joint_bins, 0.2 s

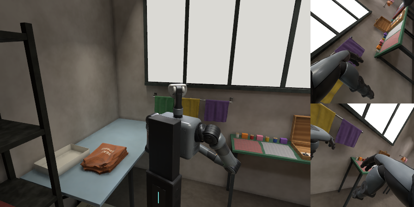R joints 23 30 -69 127 -34 -98 95, 461 -20 976, 50 9 -86, 82 -35 45, 74, tips 16 1 124, 28 92 125, 6 92 125, -17 93 121. L joints 2 12 2 111 -148 45 147, 607 147 959, 58 -2 -81, -72 44 -53, 90, tips 17 7 124, 28 -100 125, 6 -100 125, -17 -101 121. Torso joints 678. Base. Camera -904 -547 1680, 76 59 -26, 61 -79 -1

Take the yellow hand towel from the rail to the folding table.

128 128 128 128 128 128 128 197 128 128 128 128 128 128 128 128 128 128 128 128 128 128 128 128 128 128 128 238 128 128 128 128 128 128 128 128 128 128 128 128 128 178 128 128
